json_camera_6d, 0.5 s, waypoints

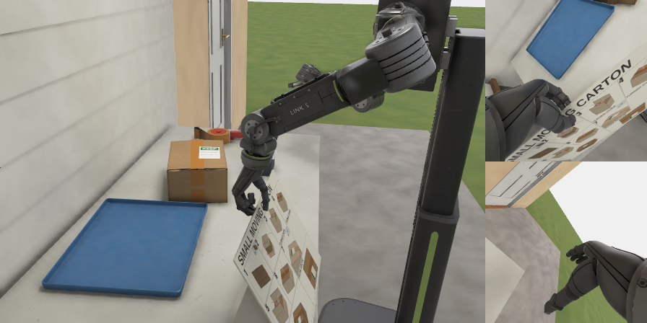R 319 -296 1935, 31 70 64, 20 -71 68, 81, tips 13 -10 103, 18 89 104, 4 89 105, -11 90 102, -24 88 86. L 40 107 983, 46 85 24, 86 -36 -37, 13, tips 13 -28 103, 19 -55 104, 5 -53 104, -8 -34 55, -18 -33 50. Base. Camera 746, 1 -92 -40
{"right": {"position": [0.319, -0.296, 1.935], "rotation": [-0.931, 0.084, 0.356, 0.195, -0.710, 0.677], "gripper": 0.081, "thumb": [0.013, -0.010, 0.103], "index": [0.018, 0.089, 0.104], "middle": [0.004, 0.089, 0.105], "ring": [-0.011, 0.090, 0.102], "little": [-0.024, 0.088, 0.086]}, "left": {"position": [0.040, 0.107, 0.983], "rotation": [0.233, -0.379, 0.896, 0.857, -0.355, -0.373], "gripper": 0.013, "thumb": [0.013, -0.028, 0.103], "index": [0.019, -0.055, 0.104], "middle": [0.005, -0.053, 0.104], "ring": [-0.008, -0.034, 0.055], "little": [-0.018, -0.033, 0.050]}, "base": [0.000, 0.000, 0.000]}

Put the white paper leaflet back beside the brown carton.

{"right": {"position": [0.319, -0.296, 1.935], "rotation": [-0.931, 0.084, 0.356, 0.195, -0.709, 0.677], "gripper": 0.081, "thumb": [0.013, -0.011, 0.104], "index": [0.018, 0.089, 0.104], "middle": [0.004, 0.090, 0.105], "ring": [-0.011, 0.091, 0.102], "little": [-0.024, 0.088, 0.085]}, "left": {"position": [0.043, 0.113, 0.985], "rotation": [0.231, -0.380, 0.896, 0.857, -0.357, -0.373], "gripper": 0.008, "thumb": [0.012, -0.030, 0.105], "index": [0.020, -0.051, 0.105], "middle": [0.005, -0.049, 0.105], "ring": [-0.008, -0.034, 0.056], "little": [-0.018, -0.033, 0.050]}, "base": [0.000, 0.000, 0.000]}
